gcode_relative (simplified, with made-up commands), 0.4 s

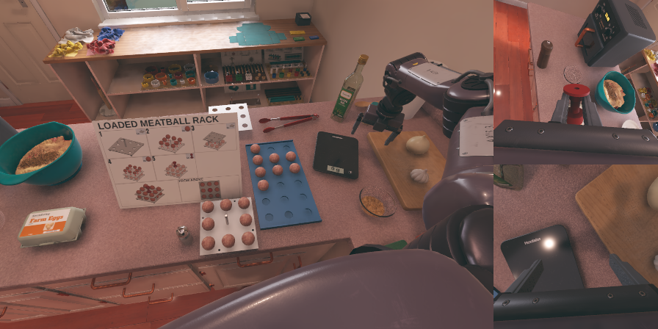R 467 -684 106, 7 -9 -99, -79 -62 0, 110. L 480 502 348, 61 42 -67, 77 -51 38, 21. Base. Head -23 53. Camera 122 -32 692, 55 -24 -80, -40 -92 0

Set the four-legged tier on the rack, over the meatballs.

T1 G91 G1 X0.8 Y0.7 Z0.1
T2 G91 G1 X0.6 Y0.3 Z-0.4 A0.0 B0.0 C0.0 S9.3
M100 (base) 14.2 0.4 10.3
